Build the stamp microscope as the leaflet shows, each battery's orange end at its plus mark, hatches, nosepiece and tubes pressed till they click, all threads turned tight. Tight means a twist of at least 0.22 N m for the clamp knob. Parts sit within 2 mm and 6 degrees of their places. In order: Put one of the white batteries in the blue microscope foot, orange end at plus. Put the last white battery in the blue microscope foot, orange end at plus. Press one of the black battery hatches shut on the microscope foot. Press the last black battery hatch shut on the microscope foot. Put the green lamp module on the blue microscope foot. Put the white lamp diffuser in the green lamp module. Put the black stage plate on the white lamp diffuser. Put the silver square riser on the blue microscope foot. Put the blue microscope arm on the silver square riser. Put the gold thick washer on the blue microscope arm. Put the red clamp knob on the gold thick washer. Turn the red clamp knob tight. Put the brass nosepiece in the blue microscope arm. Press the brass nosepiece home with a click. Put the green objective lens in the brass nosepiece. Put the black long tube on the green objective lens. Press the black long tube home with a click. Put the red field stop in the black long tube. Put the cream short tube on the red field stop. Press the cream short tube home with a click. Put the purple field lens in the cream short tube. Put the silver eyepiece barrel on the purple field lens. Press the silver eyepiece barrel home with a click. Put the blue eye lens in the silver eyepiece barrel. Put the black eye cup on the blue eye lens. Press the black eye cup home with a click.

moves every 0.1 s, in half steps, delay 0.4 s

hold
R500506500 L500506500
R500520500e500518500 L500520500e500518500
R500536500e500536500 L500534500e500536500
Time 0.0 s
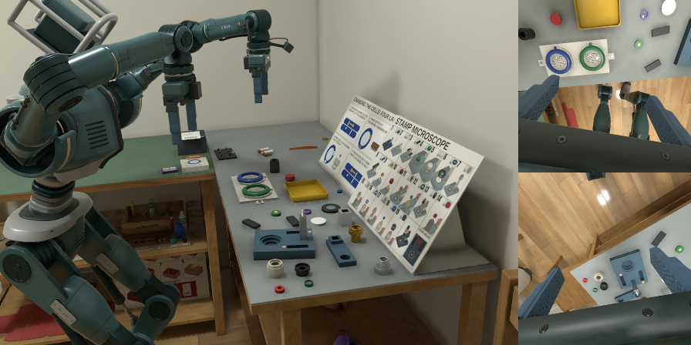C519 R452574533500600501515499599110e409531473 L498573620500600501485501401110e441529668

R500540500e500544500 L500540500e500544500
R500534500e500538500 L500534500e499538498
R500522500e498524501 L500522500e499524498
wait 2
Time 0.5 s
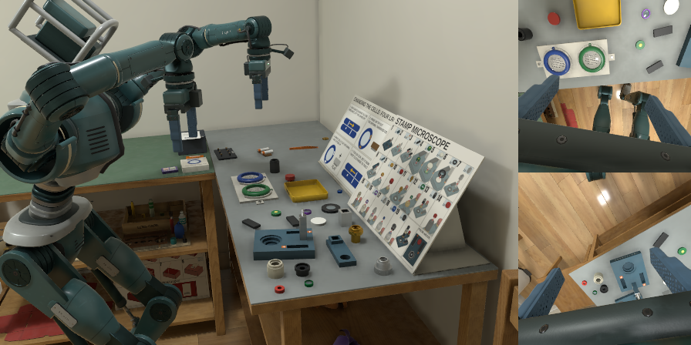C519 R452579533500600501515499599110e409535473 L498578620500600501485501401110e441533668

hold
hold
R491500484 L496508516500494500460
R478500467 L490514534500486500460
R462500448 L483520554500478500460
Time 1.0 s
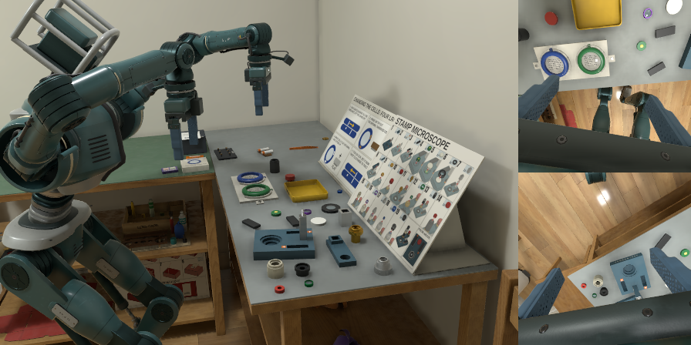C519 R452583533500600501515499599110e408540473 L498582620500600501485501401110e441538668

R454500434 L481524569500472500460
R451498429498500501500 L478530580500466500460
R453498432e440524457 L475532584500464500460e459520564
R465500449e452518470 L475532587500464500460e457522560
R478500467 L475530587500464500462e456526559
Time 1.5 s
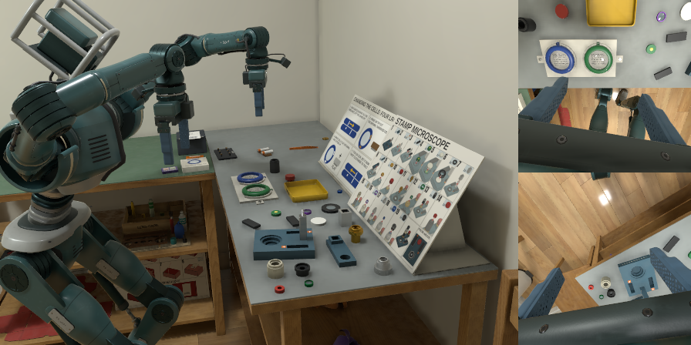C519 R446583525500600501515499599110e403543467 L495585629500600501497501400085e439539674

R491500484 L476532586501464502500e457532553
R496500493 L476534586501466502500e458538550
R498500497 L476532586500464500500e457542549
L476532586500464500500e457550546
L475532587500464500500e457554542
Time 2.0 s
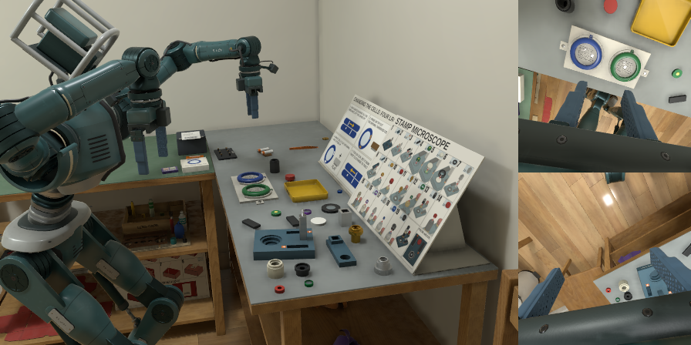C519 R437583511500600500515500599110e390549457 L489593652501600500530500405040e428546692

L475532587501464502500
L475532584500466500500
L476532581500466500500
L481526569500472500500
L486520555501472502500
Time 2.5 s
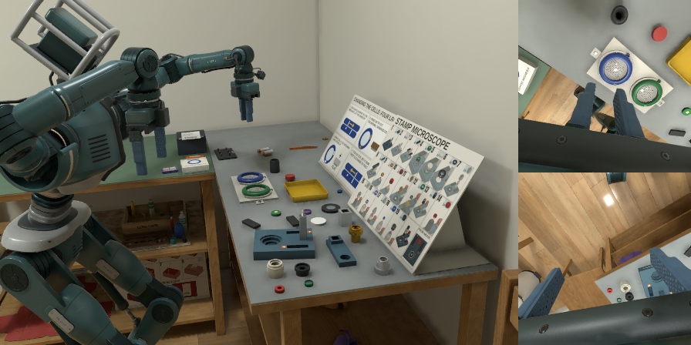C519 R436583511500600500515500599110e389549457 L483602675500600500560500420025e416558705

L492510530501450502500
L497504511501426502500
L500500500500412500500
L500500500500412500500
L500500500500410500500
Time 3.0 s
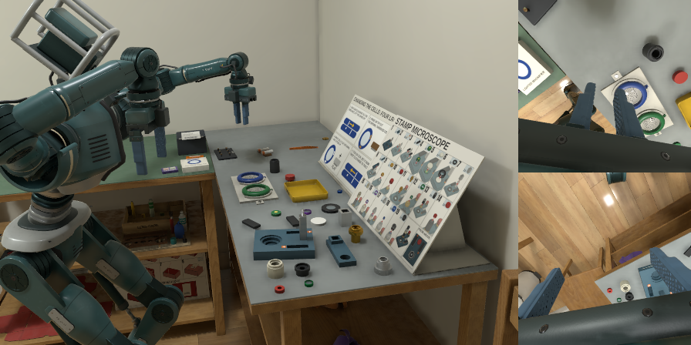C519 R436583511500600500515500599110e389549457 L478609693500600500581500442025e407569711

L500500500500410500500
L500500500500410500500
L500500500500410500500
L500500500501410502500
L498500501500416500500
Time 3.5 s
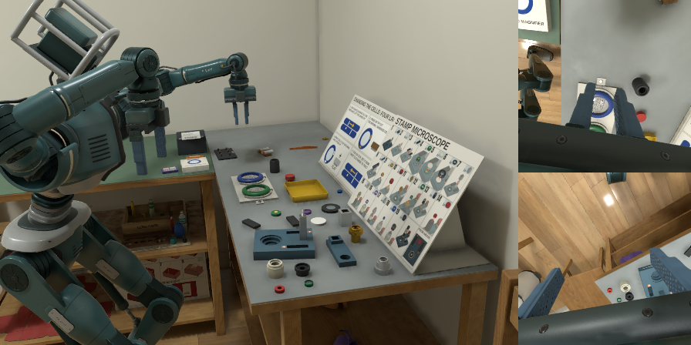C519 R436583511500600500515500599110e389549457 L478609694500600500598500518025e406570711

L495506515500440500500
L490514534500466500500
L485522558500474500500
L479528575500470500500
L475532584500466500500
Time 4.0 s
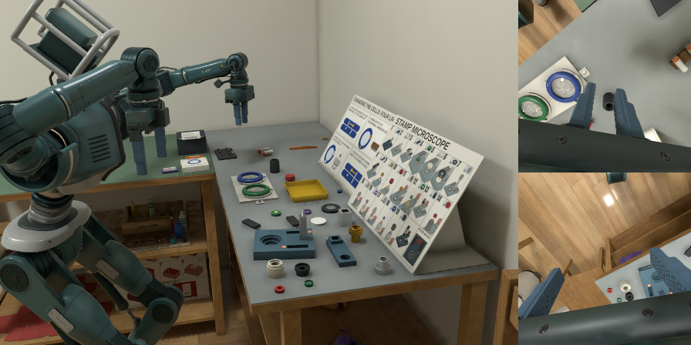C519 R436583511500600500515500599110e389549457 L478609694500600500556500583025e407571711

L476534589500464500500
L476534589500464500500
L474534590500462500500
L474532590500462500500
L474534590500464500500
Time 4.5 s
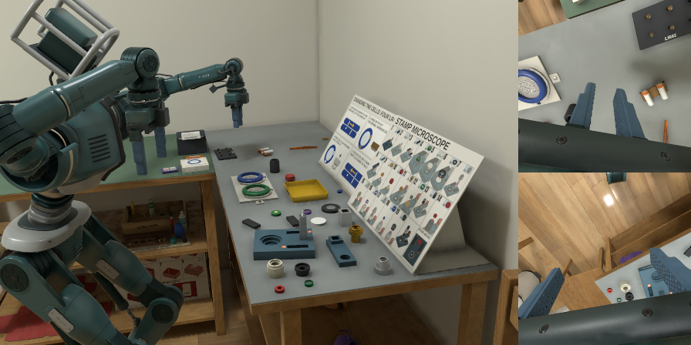C519 R436583511500600500515500599110e389549457 L473616712500600500530500595025e400577713

L476534589502464499500
L476534589502462499500
L476532589500464500500
L476534589500464500500
L477534583500466500500
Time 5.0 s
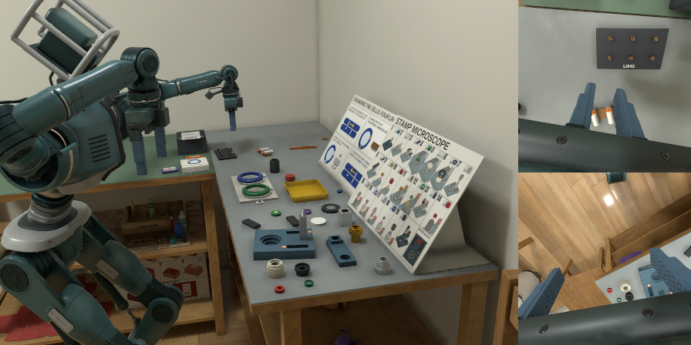C519 R436583511500600500515500599110e389549457 L466625737500600499495501600025e395581714

L480530577501468502500
L487520556503476501500
L494512534502486499500
L497506518502494499500
L499502510502498499500
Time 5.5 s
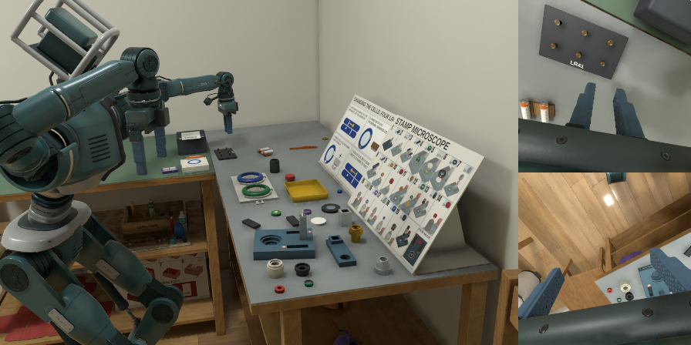C519 R436583511500600500515500599110e389549457 L459634760500600499462501593025e400579713

L500502504
hold
hold
hold
B504499499
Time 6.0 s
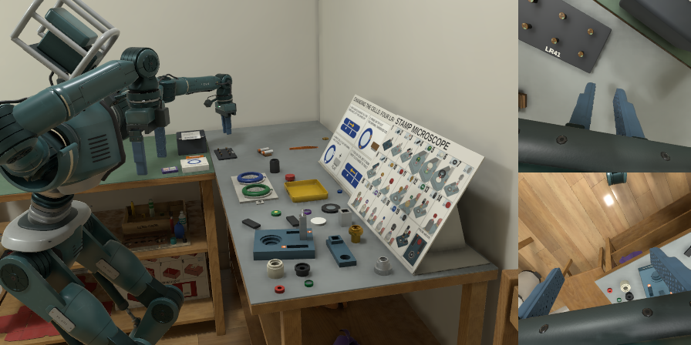C519 R436583511500600500515500599110e389549457 L457637767500600500453500589025e407577711

B514495498
B529489496
B542484493
B550482492
B552481492
B549482492
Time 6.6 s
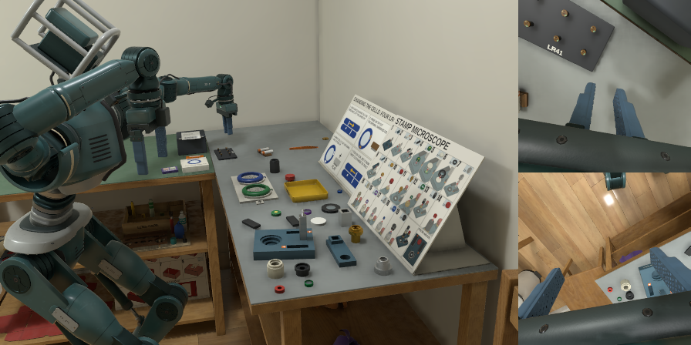C519 R438583510500600500515500599110e391549456 L460637766501600500454500589025e410577710

B541485493
B528490496
B513495498
hold
hold
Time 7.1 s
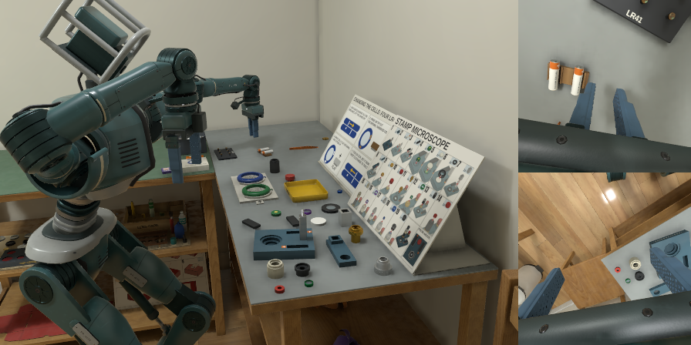C519 R460583494500600500518500598110e411549442 L489637750500600500456500590025e437577695

hold
hold
hold
hold
L494516497
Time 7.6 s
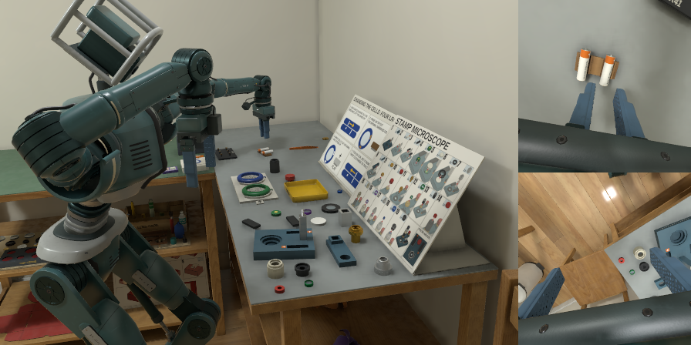C519 R466583489500600500519500598110e416549437 L497637745500600500457500590025e445577691

L487532494500502500500
L485544495
L492546498
L495540499
L499530498
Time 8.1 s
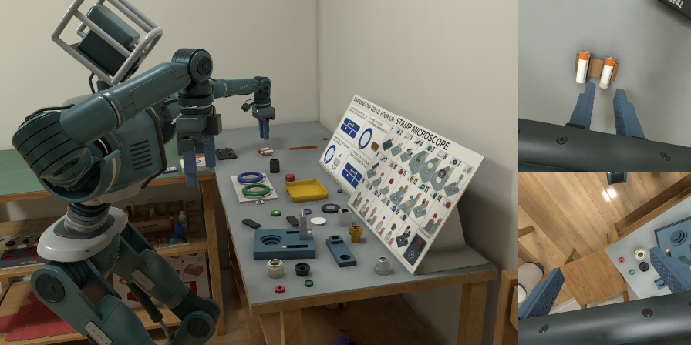C519 R466583489500600500519500598110e416549437 L496639744500600500457500590025e444577691

L500518500
L501508502
hold
hold
L500500500
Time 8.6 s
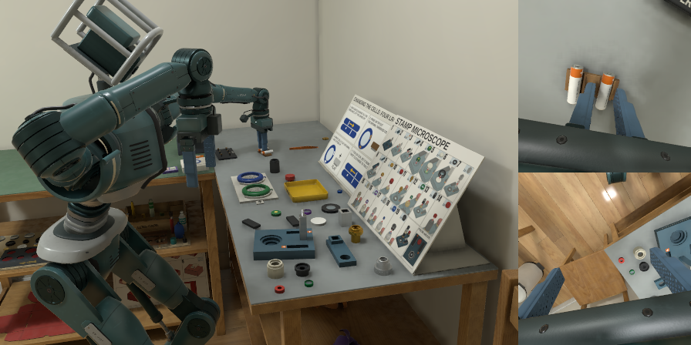C519 R466583489500600500519500598110e416549437 L495649744500600500458500591025e442580692

hold
L500500500500500500485
hold
hold
hold
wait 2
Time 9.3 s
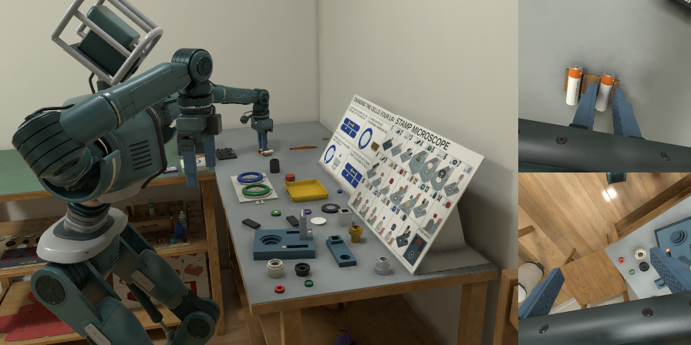C519 R466583489500600500519500598110e416549437 L495650744500600500458500591016e443580692

L500480500
L500456496500502500500
L499436479500510500500
L503432461500520500500
L505452446500530500500
L505480434501536502500
L504496428501538502500
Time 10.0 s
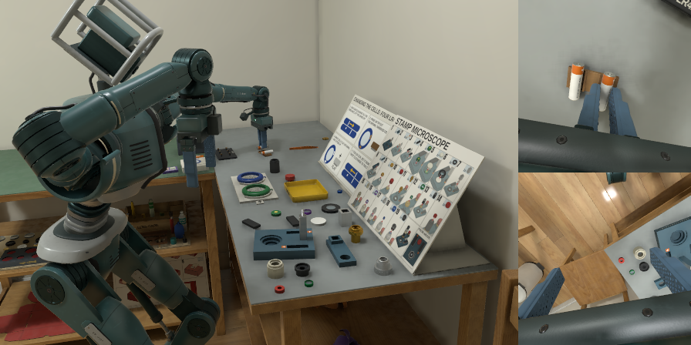C519 R466583489500600500519500598110e416549437 L495645744500600500458500591013e440579692

L505500425498540501500
L506500427497540499500
L506502427498540501500
L506502427498538501500
L506502427500538500500
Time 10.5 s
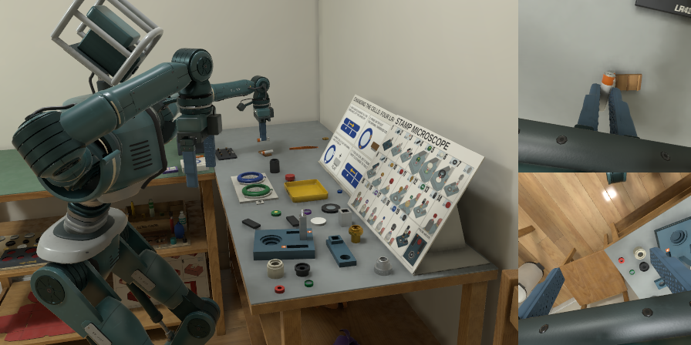C519 R466583489500600500519500598110e416549437 L496635729500600501485499599013e428583695

L506500427500538500500
L506500427498540501500
L507500429498540501500e502506499
L506500427499538498500
L507500429499538498500
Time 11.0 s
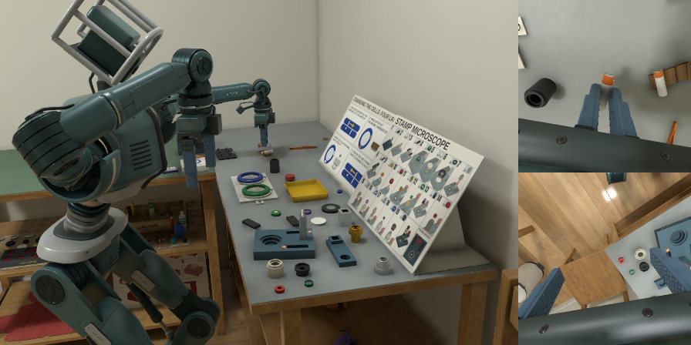C519 R466583489500600500519500598110e416549437 L497636709500600501521499598013e423585695

L506502427500538500500
L507500429500538500500
L507500429498538501500
L507500429498540501500
L506500427500540500500
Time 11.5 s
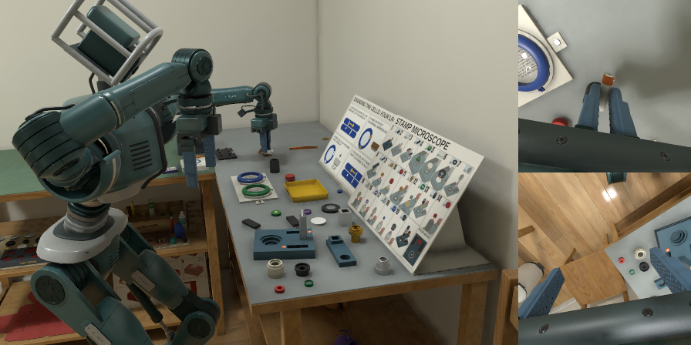C519 R466583489500600500519500598110e416549437 L498636690500600500555500584013e423585695

L506500427500538500500
L507500429500538500500
L507500429500538500500
L506502427498538501500
L506502427498538501500
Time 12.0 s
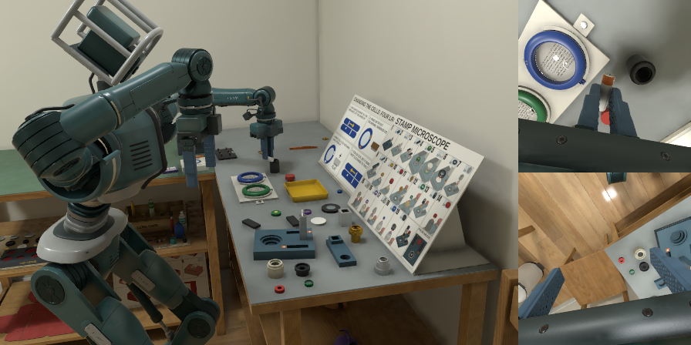C519 R466583489500600500519500598110e416549437 L500636670500600500581500558013e429582695

L507500429499538498500
L506500427499540498500e547480482
L507500429500538500500e551472479
L507500429500538500500e552476478
L507500429500538500500e555478472
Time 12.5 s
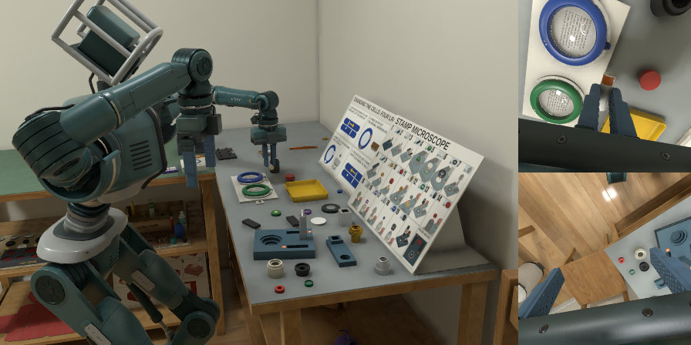C519 R466583489500600500519500598110e416549437 L501636650500600500597500526013e439579693

L506500427500540500500e556478469
L507500426500540500500e557482466
L506500427498538501500e555482463
L506500427498538501500e552484462
L507500429499538498500e550484459
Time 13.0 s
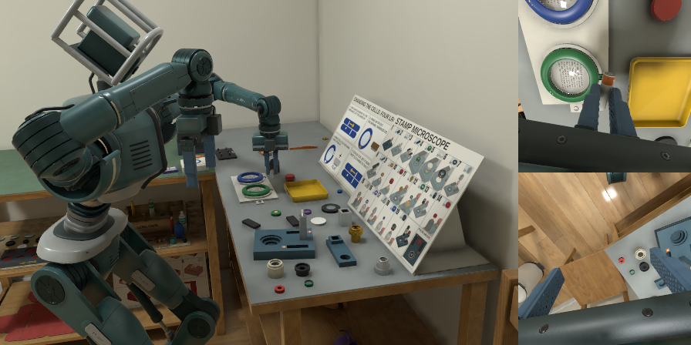C519 R466583489500600500519500598110e416549437 L502637631500600500600500490013e453573687

L507502429499538498500e550486454
L507500429500538500500
L507500429500538500500
L506500427500540500500
L506500427498538501500
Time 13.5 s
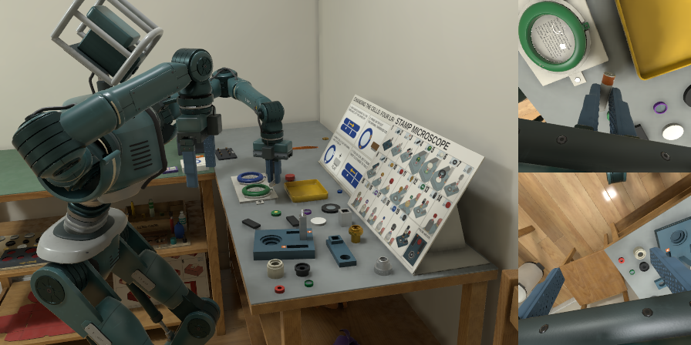C519 R466583489500600500519500598110e416549437 L504637611500600500589500455013e468568676

L507500429498538501500
L507500429499538498500
L506500427499540498500
L505500430500538500500
L507500429500538500500e528498433
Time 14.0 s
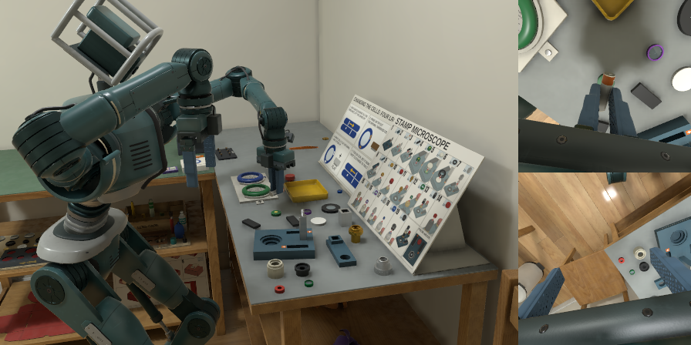C519 R466583489500600500519500598110e416549437 L505637592500600500567501426013e481566661

L506500427500538500500e524494430
L506500427500538500500
L507502429497538499500
L506502431497538499500
L506502439500534500500
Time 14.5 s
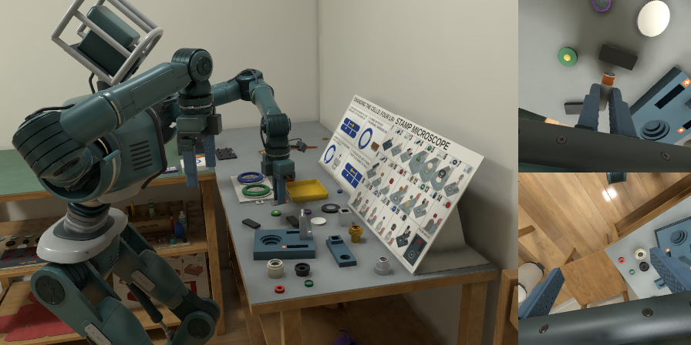C519 R466583489500600500519500598110e416549437 L507637572500600500536501407013e490566643

L502512460500522500500
L502520480499510498500
L501518495
L501510497
L500504500500500500500
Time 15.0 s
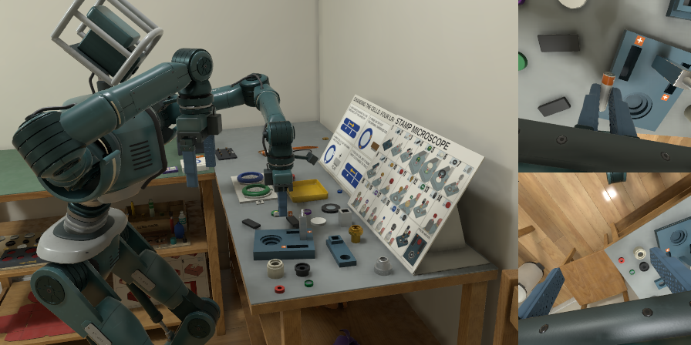C519 R466583489500600500519500598110e416549437 L508637554499600500502500400013e494567626

hold
hold
hold
L513506495
L526512489
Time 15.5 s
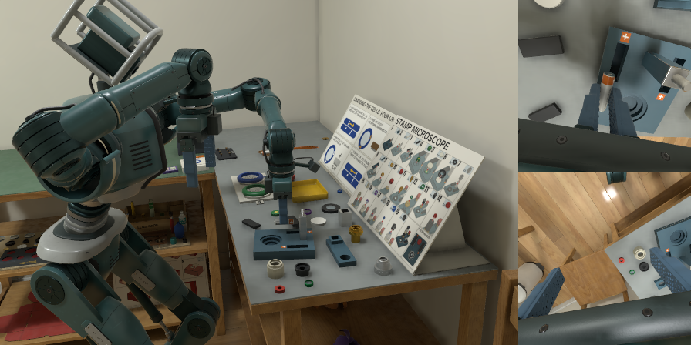C519 R466583489500600500519500598110e416549437 L508641551500600500498500400013e494569623

L532516488
L531516489500502500500
L521516492
L511516496
L505514497
L502508499
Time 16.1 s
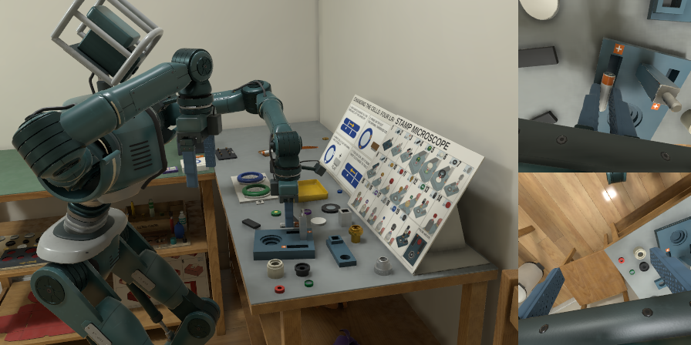C519 R466583489500600500519500598110e416549437 L513643549500600500498500400013e495571620

hold
hold
hold
hold
hold
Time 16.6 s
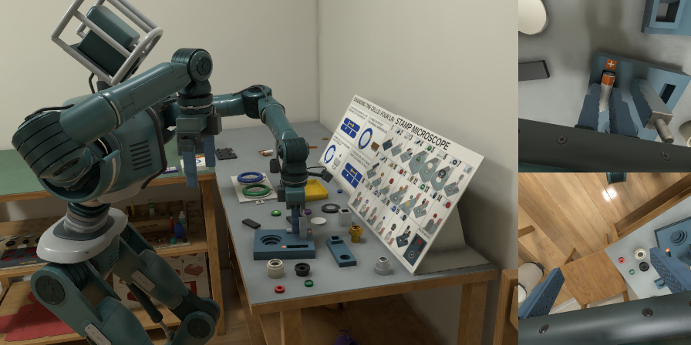C519 R466583489500600500519500598110e416549437 L516647548500600500497500400013e495574618

L498500501
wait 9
L497500499500500500510
L497500499500500500506
hold
hold
hold
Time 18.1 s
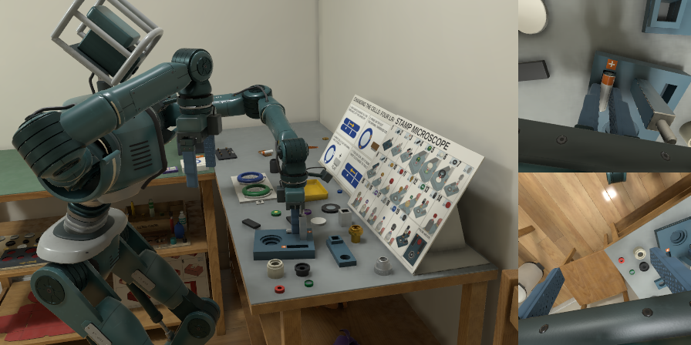C519 R466583489500600500519500598110e416549437 L516647548500600500497500400015e495574618

hold
L501480502
L501462509500496500500
L497466530500482500500
L494482552500470500500
L493492567500464500500
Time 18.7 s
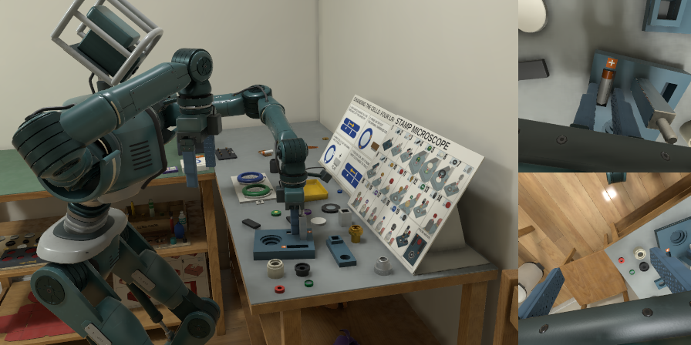C519 R466583489500600500519500598110e416549437 L515647548500600500497500400019e495574618

L492496570501462502500e487484565
L494498569501462502500
L492498570500462500500
L492498570500462500500
L492498570501462502500
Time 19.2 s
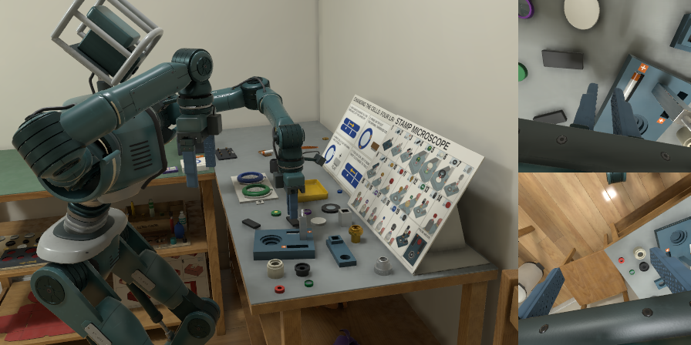C519 R466583489500600500519500598110e416549437 L514640560500600500519500402019e494569629

L494500569501462502500
L494498569500462500500
L494498569500462500500
L492498570500462500500e468494552
L492500570501462502500
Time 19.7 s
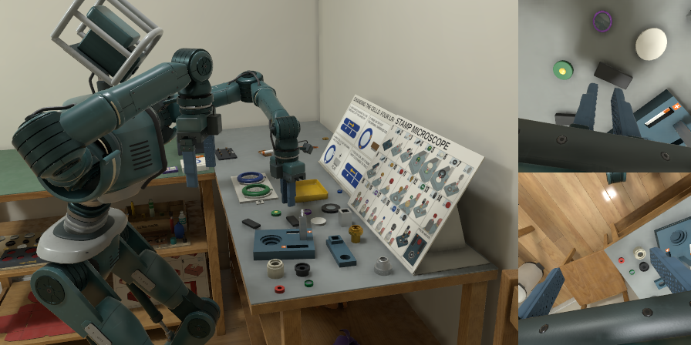C519 R466583489500600500519500598110e416549437 L513640578500600500553500415019e489567646

L492498570501462502500
L492498570502462499500
L494498569502462499500
L494498569500462500500
L492500570501462502500
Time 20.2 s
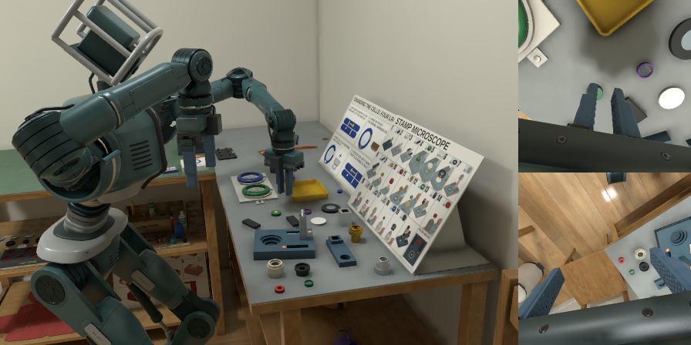C519 R466583489500600500519500598110e416549437 L511639597499600500579500439019e480567662

L492498570501462502500
L493498567500462500500
L492498570500462500500
L492498570500462500500
L492498570500462500500
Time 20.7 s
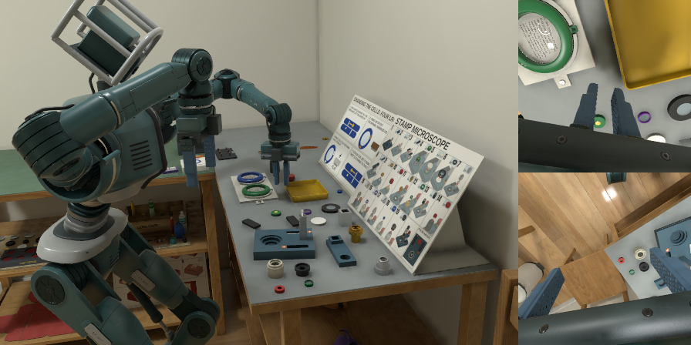C519 R466583489500600500519500598110e416549437 L509639616500600500596500471019e469569676

L494498569500462500500
L494498569501462502500
L492498570501462502500
L492500570502462499500
L492500570502462499500
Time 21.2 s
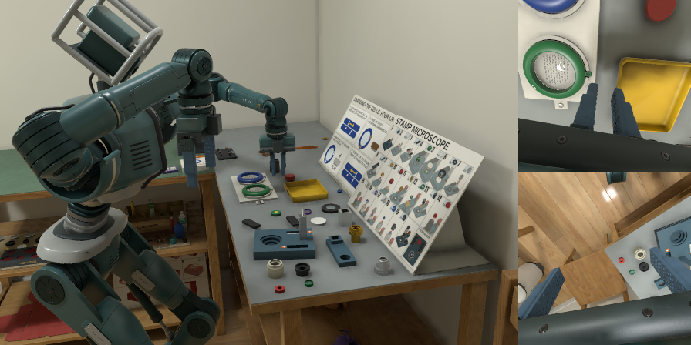C519 R466583489500600500519500598110e416549437 L507638635500600499600500507019e455573686

L494498569500462500500
L494498569500462500500
L492498570501462502500
L492498570501462502500
L491498568500462500500
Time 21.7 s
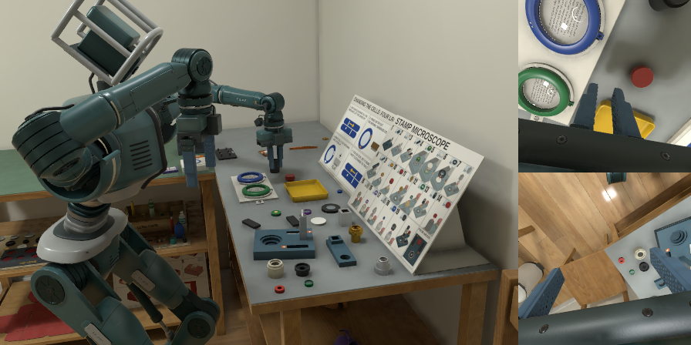C519 R466583489500600500519500598110e416549437 L506638653500600500591500541019e442578692

L492498570500462500500
L494498569500462500500
L494500569500462500500e479514501
L492500570502462499500e481518500
L492498570502462499500
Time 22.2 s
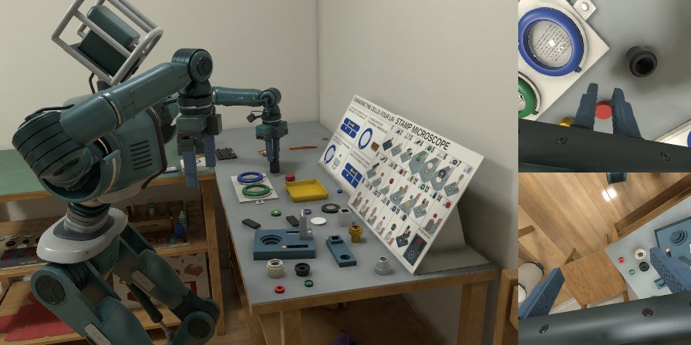C519 R466583489500600500519500598110e416549437 L504637672500600499571501571019e433581694

L494498569500462500500
L492498570501462502500
L494498569501462502500
L493498567500462500500
L494498569500462500500
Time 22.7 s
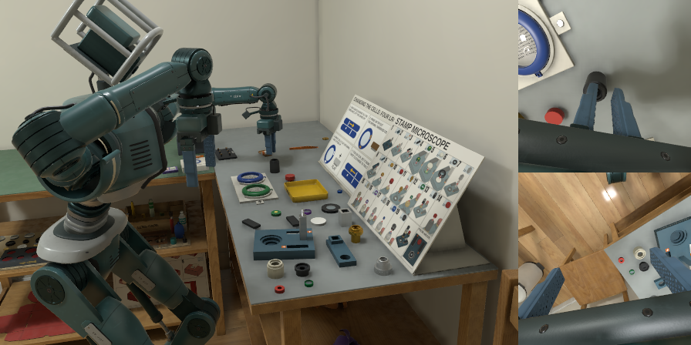C519 R466583489500600500519500598110e416549437 L502637691501600500541500591019e427584695

L492498570500462500500
L492498570500462500500
L494498569502462499500
L494498569503462501500
L494500569501462502500
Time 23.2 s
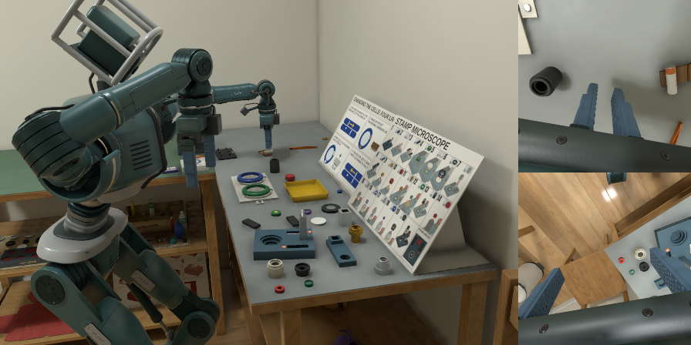C519 R466583489500600500519500598110e416549437 L501636710500600499506501600019e427583695

L493504567500464500500
L494508557500468500500
L496516537502478499500
L498524517502490499500
L500520507
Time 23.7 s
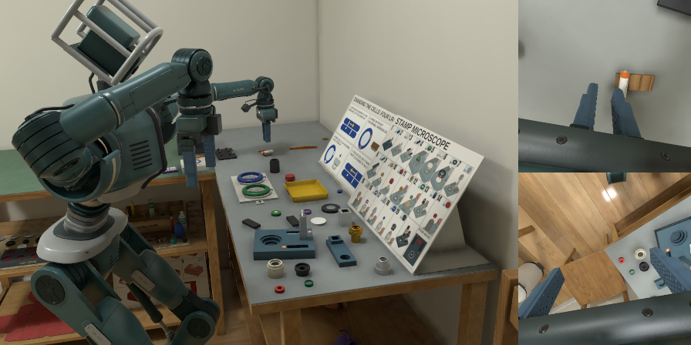C519 R466583489500600500519500598110e416549437 L499636728500600499471500596019e431581695

L502512503
hold
hold
hold
L499520498500498500505
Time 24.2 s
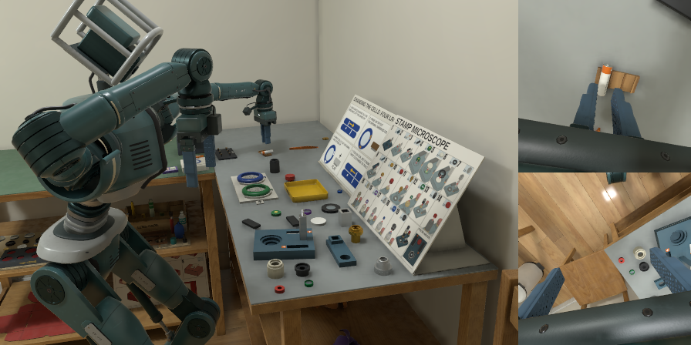C519 R466583489500600500519500598110e416549437 L498640735500600500458500591019e436580694

L499538498
L500542500
L502532499
L502520499
L500510500
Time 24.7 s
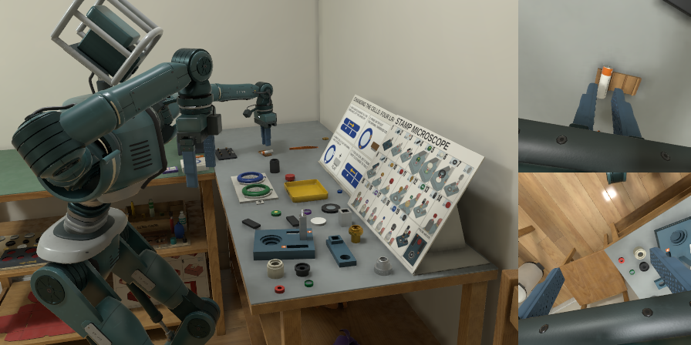C519 R466583489500600500519500598110e416549437 L498644735500600500458500591024e436580694

hold
L500502500
hold
hold
L498500501500500500486
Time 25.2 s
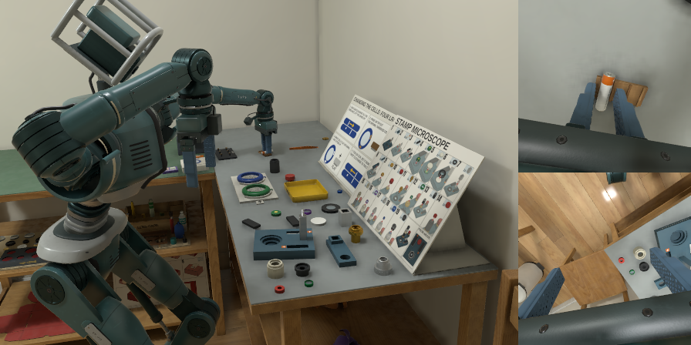C519 R466583489500600500519500598110e416549437 L499650735500600500458500591024e438580693

hold
hold
hold
hold
hold
L500478500
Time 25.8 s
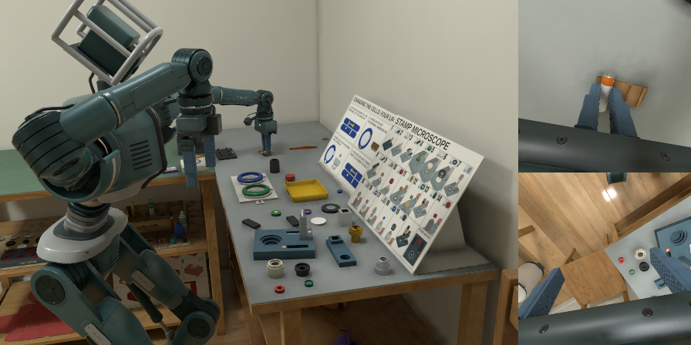C519 R466583489500600500519500598110e416549437 L498650735500600500458500591013e438580693

L498458492500502500500
L494450462500504500500
L489454430500504500500e440524508
L485466407501506502500e437532507
L481480393499506503500
L480486387498508501500
L480488387498508501500
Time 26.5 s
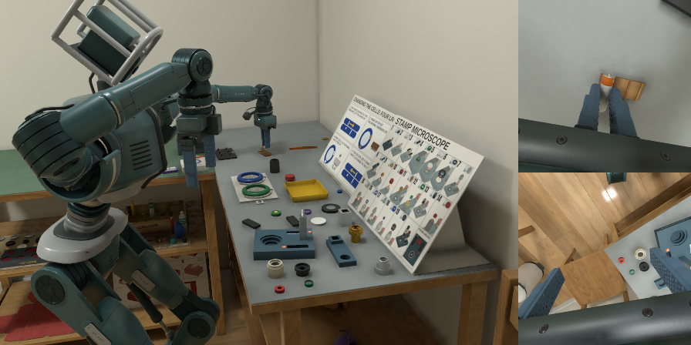C519 R466583489500600500519500598110e416549437 L498643732500600500459500591013e433581694

L481488388498506501500e471512498
L481488386498506501500e480514498
L481488386498508501500e490508499
L480490387497508502500e502502499
L480490387498508504500e505500501
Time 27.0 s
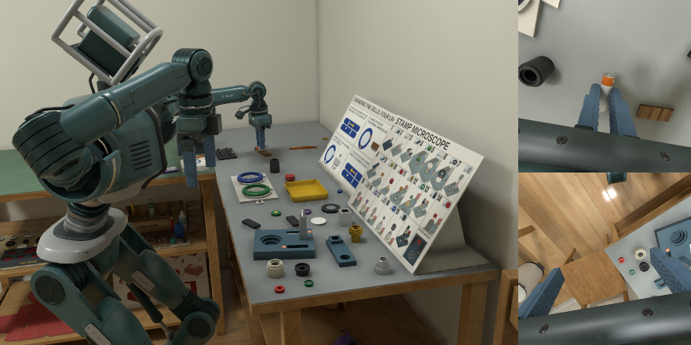C519 R466583489500600500519500598110e416549437 L493637705501600501464499593013e418587695

L481488386498508501500
L483488385498508501500
L486488385498506501500
L490488385498506501500
L494488383498508501500
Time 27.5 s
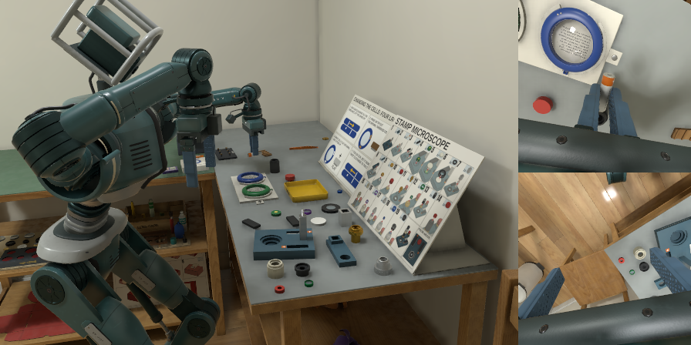C519 R466583489500600500519500598110e416549437 L487633675500600501471499596013e416589695

L499488384499508503500
L504490384499508503500
L509490386498508501500
L514488385498508501500e613442452
L520486384497508502500e613438436
